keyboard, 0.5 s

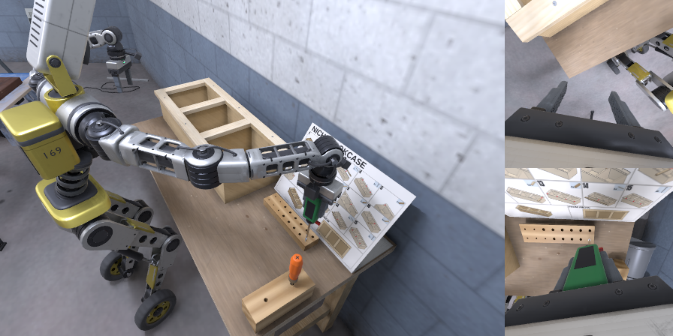R 182 622 529, 0 100 0, 72 0 -69, 42. L -561 556 1174, -3 100 -4, -15 -5 -99, 78. Base. Camera 810, 0 66 75, 100 -1 0

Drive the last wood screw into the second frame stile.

R> f6 x10
